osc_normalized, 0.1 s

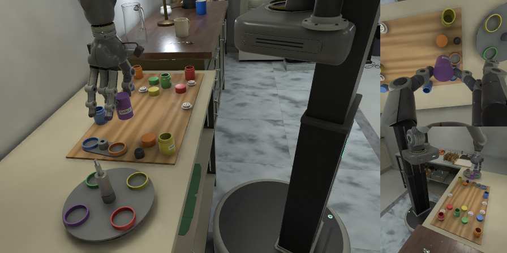R 417 369 183, 0 0 -100, -25 97 0, 41, tips 0 -34 175, 30 103 173, 0 31 177, -30 95 176. Base. Camera -182 800 533, 52 -64 -56, -81 -58 -8

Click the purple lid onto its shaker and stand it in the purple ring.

[-0.058, 0.141, 0.008, 0.001, -0.007, 0.061, 0.66, 0.000, 0.000, 0.000, 0.000, 0.000, 0.000, 0.000, 0.000, 0.000, 0.000, 0.000, 0.000, 0.000, 0.000, 0.000]
